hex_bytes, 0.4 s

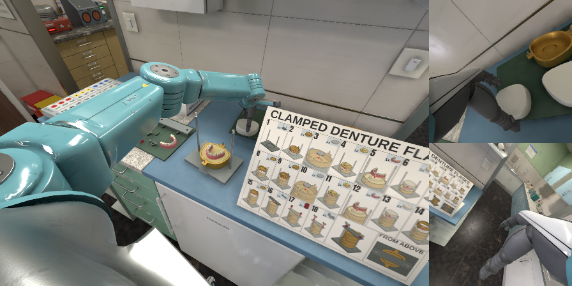R 490 94 -226, 0 100 0, 64 0 77, 96, tips 15 -12 123, 21 106 124, 4 106 125. L 133 469 618, 0 100 -1, -5 -1 -100, 93, tips 15 7 124, 24 -101 126, 7 -101 125. Base. Head 40 44. Camera 528, 0 70 72, 100 0 0

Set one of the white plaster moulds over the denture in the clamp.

8008008008008008000008008008008008008008008008007FD7F290B81C7FF800071800800800800800800800800800800800800800800
